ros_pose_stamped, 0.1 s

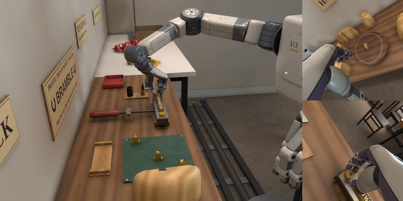R 490 -404 69, -1 0 -100, -96 -29 1, 15, tips 9 31 124, 25 60 125, 6 62 125, -10 42 56, -22 42 51. L 490 400 271, 0 0 -100, -100 0 0, 96, tips 15 12 123, 21 -106 124, 4 -106 125, -13 -107 122, -28 -104 102. Base. Camera 818 654 539, -25 -87 -42, -96 29 -3
right_pose: {position: {x: 0.4904, y: -0.4035, z: 0.0687}, orientation: {x: 0.803, y: -0.596, z: -0.003, w: 0.002}}
right_gripper: {position: 0.0146}
right_thumb: {thumb_x: 0.0092, thumb_y: 0.0312, thumb_z: 0.1239}
right_index: {index_x: 0.0250, index_y: 0.0602, index_z: 0.1251}
right_middle: {middle_x: 0.0060, middle_y: 0.0616, middle_z: 0.1246}
right_ring: {ring_x: -0.0103, ring_y: 0.0423, ring_z: 0.0560}
right_little: {little_x: -0.0221, little_y: 0.0420, little_z: 0.0506}
left_pose: {position: {x: 0.4902, y: 0.3995, z: 0.2708}, orientation: {x: -0.707, y: 0.707, z: 0.000, w: 0.000}}
left_gripper: {position: 0.0960}
left_thumb: {thumb_x: 0.0151, thumb_y: 0.0120, thumb_z: 0.1231}
left_index: {index_x: 0.0211, index_y: -0.1057, index_z: 0.1242}
left_middle: {middle_x: 0.0040, middle_y: -0.1062, middle_z: 0.1253}
left_ring: {ring_x: -0.0125, ring_y: -0.1069, ring_z: 0.1215}
left_little: {little_x: -0.0281, little_y: -0.1044, little_z: 0.1022}
base: {forward: 0.0000, left: 0.0000, turn_left: 0.000}

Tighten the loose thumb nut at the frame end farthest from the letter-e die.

right_pose: {position: {x: 0.4896, y: -0.4041, z: 0.0687}, orientation: {x: 0.776, y: -0.631, z: 0.001, w: -0.001}}
right_gripper: {position: 0.0002}
right_thumb: {thumb_x: 0.0233, thumb_y: 0.0582, thumb_z: 0.1139}
right_index: {index_x: 0.0216, index_y: 0.0482, index_z: 0.1206}
right_middle: {middle_x: 0.0056, middle_y: 0.0513, middle_z: 0.1203}
right_ring: {ring_x: -0.0107, ring_y: 0.0421, ring_z: 0.0558}
right_little: {little_x: -0.0216, little_y: 0.0415, little_z: 0.0509}
left_pose: {position: {x: 0.4898, y: 0.3998, z: 0.2708}, orientation: {x: -0.707, y: 0.707, z: 0.000, w: 0.000}}
